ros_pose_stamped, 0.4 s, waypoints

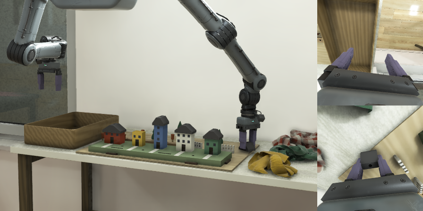R 386 -513 36, 0 0 -100, -85 53 0, 44. L 300 421 240, 0 0 -100, 11 99 0, 94. Base. Camera -1725 -988 517, 91 38 -15, 39 -92 1
right_pose: {position: {x: 0.3858, y: -0.5131, z: 0.0360}, orientation: {x: -0.486, y: 0.874, z: 0.001, w: 0.000}}
right_gripper: {position: 0.0440}
left_pose: {position: {x: 0.3003, y: 0.4206, z: 0.2395}, orientation: {x: -0.057, y: -0.998, z: 0.001, w: 0.002}}
left_gripper: {position: 0.0940}
base: {forward: 0.0000, left: 0.0000, turn_left: 0.000}

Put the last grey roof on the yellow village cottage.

right_pose: {position: {x: 0.3700, y: -0.4828, z: 0.1008}, orientation: {x: -0.517, y: 0.856, z: -0.001, w: 0.000}}
right_gripper: {position: 0.0350}
left_pose: {position: {x: 0.2996, y: 0.4198, z: 0.2394}, orientation: {x: -0.057, y: -0.998, z: 0.001, w: 0.002}}
base: {forward: 0.0000, left: 0.0001, turn_left: 0.000}
